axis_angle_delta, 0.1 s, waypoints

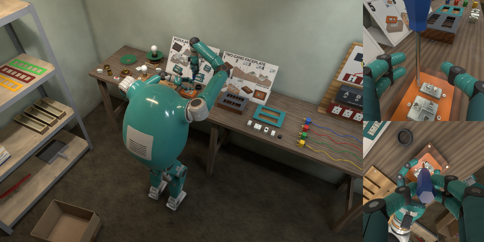R 503 27 1042, 1 -1 -100, -63 -78 0, 14, tips 0 -15 145, 12 17 146, -12 15 146. L 492 31 915, 37 -87 -33, -92 -39 -1, 50, tips 0 34 145, 12 -33 147, -12 -33 147. Base. Camera -874 -666 2171, 59 34 -73, 50 -87 0

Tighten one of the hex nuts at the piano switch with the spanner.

right position: -0.1 -0.1 -0.2; rotation: 0.05 -0.10 0.99 0.6; gripper: 0.0; thumb: 0.0 1.1 -0.4; index: 0.0 -1.2 -0.4; middle: 0.0 -0.4 -0.1
left position: 0.0 0.1 0.0; rotation: -0.89 -0.46 -0.05 0.4; gripper: 5.1; thumb: 0.0 -0.1 0.0; index: 0.0 0.0 -0.1; middle: 0.0 0.0 0.0
base: 0.0 0.0 0.0
